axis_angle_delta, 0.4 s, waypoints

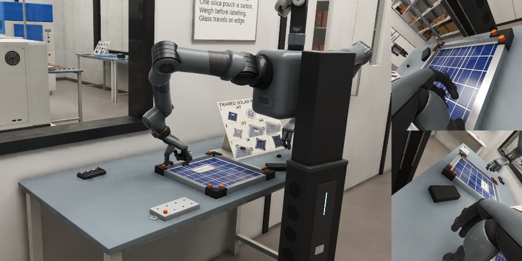R 299 -293 75, 0 0 -100, -9 100 0, 39, tips 17 19 124, 26 75 125, 6 74 125, -13 40 66. L 319 345 59, 0 0 -100, 41 91 0, 19, tips 18 -22 108, 26 -71 109, 6 -44 75, -13 -40 66. Base. Camera -1088 1179 620, 81 -53 -24, -54 -84 4

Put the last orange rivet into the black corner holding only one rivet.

right position: 0.0 0.0 0.0; gripper: 3.9; thumb: 0.0 0.0 0.0; index: 0.0 0.0 0.0; ring: 0.0 0.0 0.0
left position: 0.0 0.0 0.0; gripper: 2.0; thumb: -0.1 0.0 0.0; index: 0.0 0.0 0.0; middle: 0.0 0.0 0.0; ring: 0.0 0.0 0.0
base: 1.9 0.2 9.9
